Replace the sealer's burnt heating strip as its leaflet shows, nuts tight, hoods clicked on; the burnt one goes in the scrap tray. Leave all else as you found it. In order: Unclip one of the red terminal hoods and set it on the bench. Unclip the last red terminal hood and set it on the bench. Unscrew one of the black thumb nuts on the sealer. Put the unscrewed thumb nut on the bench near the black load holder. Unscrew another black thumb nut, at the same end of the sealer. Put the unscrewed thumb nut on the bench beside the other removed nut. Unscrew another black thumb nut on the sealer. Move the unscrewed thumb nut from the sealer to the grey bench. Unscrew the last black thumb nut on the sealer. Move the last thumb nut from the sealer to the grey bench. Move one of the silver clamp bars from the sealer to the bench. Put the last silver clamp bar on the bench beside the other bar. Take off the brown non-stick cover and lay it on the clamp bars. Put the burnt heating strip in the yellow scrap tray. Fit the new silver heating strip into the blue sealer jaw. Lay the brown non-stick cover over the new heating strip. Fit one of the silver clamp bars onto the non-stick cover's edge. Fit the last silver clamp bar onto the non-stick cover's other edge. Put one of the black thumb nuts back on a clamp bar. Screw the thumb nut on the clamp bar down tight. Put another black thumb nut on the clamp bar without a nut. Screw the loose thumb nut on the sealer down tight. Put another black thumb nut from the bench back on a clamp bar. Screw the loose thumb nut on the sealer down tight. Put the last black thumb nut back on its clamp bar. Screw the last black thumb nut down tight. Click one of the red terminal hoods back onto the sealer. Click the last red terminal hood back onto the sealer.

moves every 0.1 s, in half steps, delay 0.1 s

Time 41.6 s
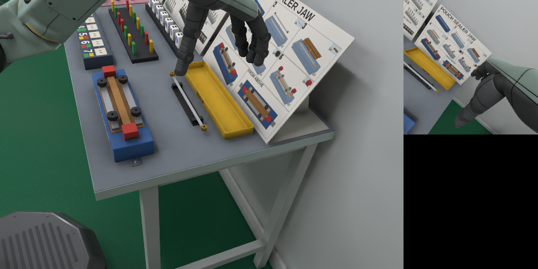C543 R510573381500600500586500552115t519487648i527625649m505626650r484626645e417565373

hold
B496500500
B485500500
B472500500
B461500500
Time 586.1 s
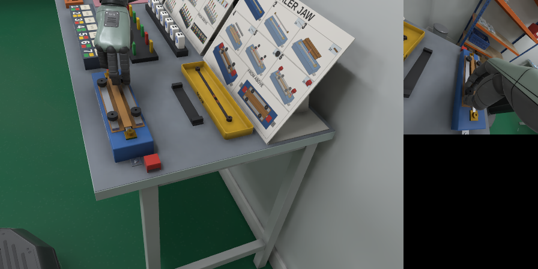C543 R456618434500600500502500400023t519535649i531577650m508579650r487551568e392542405

R499500498500496500500t500499500m501500500r500499504
R499500498500470500500i500499500m500498500r500499506
R497500499500440500500t500499500i500501500r500499506
R494502499500424500500r500499507
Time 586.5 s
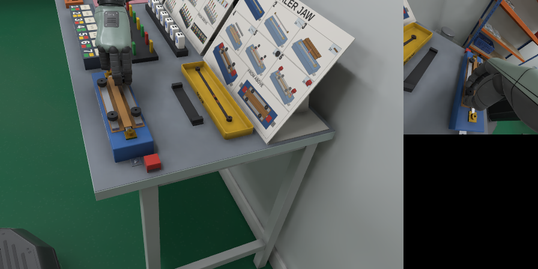C543 R456619434499600500518500402025t519534649i531577650m508579649r487550572e389544403

R496500498501420497500r500499506
R499500498501418497500r500499505
R499502498499418498500
R499502498500422500500r500499501
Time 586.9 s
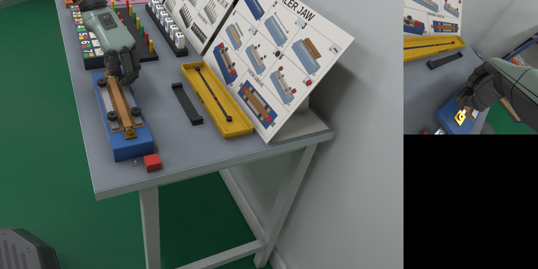C543 R455618434499600500572500430026t519534649i531579650m508579649r487549579e374555390

R499500498502424499500
R499500498502426499500
R499500496502430499500
R499500496502436499500
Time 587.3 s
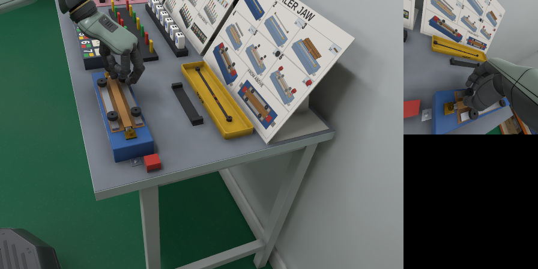C543 R455619433499600499598501481026t519534649i531579650m508579649r487548580e364561377

R501500497502440499500
R502500499502442499500
R502500499503446498500
R499500498502450499500
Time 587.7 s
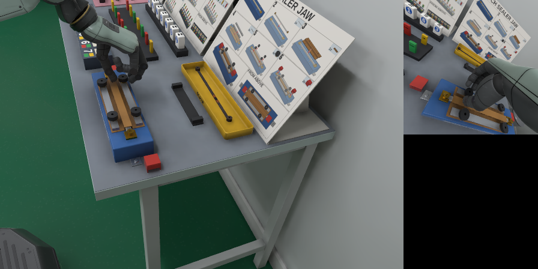C543 R455618433500600499596500527026t519534649i531579650m508579649r487548580e359563370

R499502498502450499500
R502500499503450501500
R501500497501450502500
R502500499500448500500
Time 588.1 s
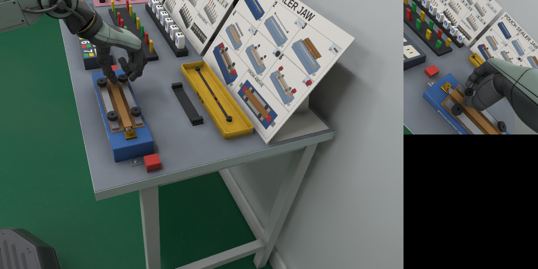C543 R455618433500600500579500562026t519534649i531579650m508579649r487548580e359563367

R502502499500448500500
R501500497501444502500
R502500499501440502500
R503500498500436500500
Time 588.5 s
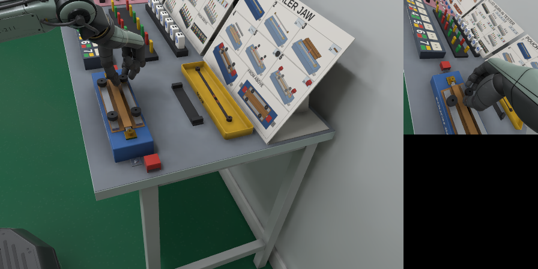C543 R455619433501600500546500589026t519534649i531579650m508579649r487548580e365562368

R502500499498432501500
R502500499499428503500
R502500499499422503500
R503500501499420503500
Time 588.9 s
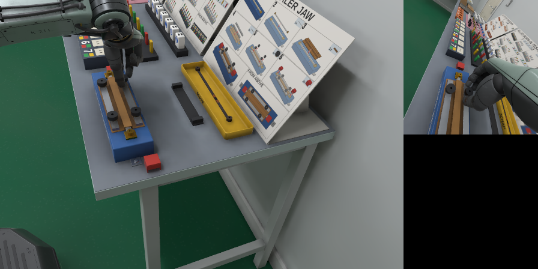C543 R455619432501600500493500600026t519534649i531579650m508579649r487548580e379558372

R503500501498418501500
R501498502498418501500
R500498500498422501500t500501500
R500498500497426502500t500505500i500496500m500497500
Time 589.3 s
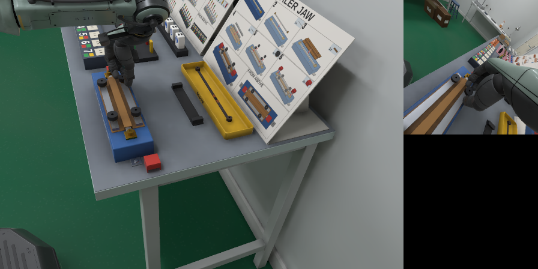C543 R456619433501600501436500577026t519534649i531579650m508579649r487548580e398548380

R500498500497432502500m500496500
R500498500498446501500t500504500i500496500
R498498501498472501500t500502499i500499500m501500500
Rt501512496i499494498m500496498r500500498
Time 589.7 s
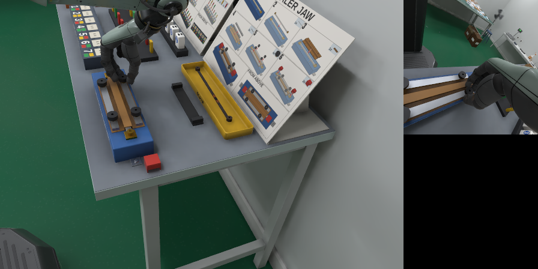C543 R456619433500600501409500540019t519538649i531576650m508575649r487548580e412535390

Rt503524492i498489496m500491496r500500496
Rt503530489i498486495m499488495
R500498500500510500500t504531487i498485494m499487494r500500496
R499498498500536500500t504530488i498484495m499486495r500500497
